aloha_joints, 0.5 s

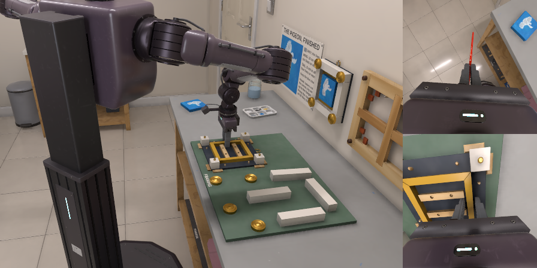R joints 70 46 -99 97 -68 -16 5, 431 -205 32, 0 0 -100, 72 70 0, 24. L joints -29 97 16 126 -59 -21 135, 439 363 197, 41 8 -91, 18 -98 0, 3. Torso joints 761. Base. Camera -651 -784 725, 74 48 -47, 55 -84 1
[-0.506, 1.697, 0.284, 2.203, -1.021, -0.368, 2.361, 0.03, 1.228, 0.801, -1.736, 1.692, -1.180, -0.282, 0.081, 0.21, 0.761, 0.000, 0.000, 0.000]

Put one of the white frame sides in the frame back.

[-0.506, 1.695, 0.283, 2.204, -1.022, -0.369, 2.361, 0.00, 1.267, 0.839, -1.729, 1.743, -1.218, -0.262, 0.100, 0.41, 0.761, 0.000, 0.000, 0.000]
